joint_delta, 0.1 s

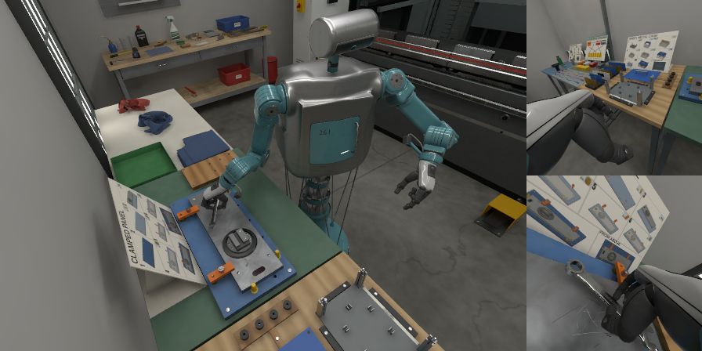R joints -14 6 36 135 -22 -106 60, 196 -513 38, -1 -5 -100, -18 -98 5, 4, tips 18 33 106, 18 60 108, 6 44 65. L joints 37 41 -31 126 53 -75 53, 441 114 173, -10 -49 -87, -98 19 1, 37, tips 15 -11 124, 15 -82 126, 6 -44 74. Torso joints 365. Base. Camera 962 -417 828, -75 11 -65, 20 98 -7

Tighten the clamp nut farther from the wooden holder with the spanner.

R505505503509501485491497t500501499i501496498m500500502 L500500500500500500500501t500500500i501501500m500500500 B500500500
